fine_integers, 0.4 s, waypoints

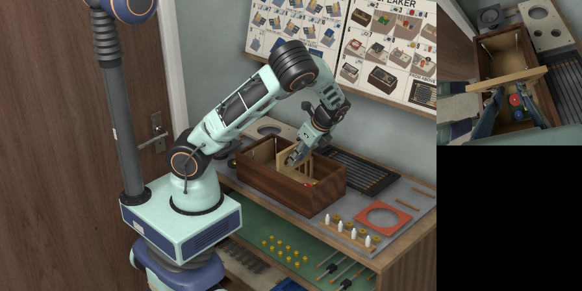R 451 13 141, 0 51 -86, 100 1 0, 29. Base. Camera -675 -999 1090, 54 67 -51, 75 -65 -7
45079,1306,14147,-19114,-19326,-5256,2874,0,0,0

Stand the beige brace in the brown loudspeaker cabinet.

45115,1217,11356,-19148,-19356,-5199,1911,-4,17,-2
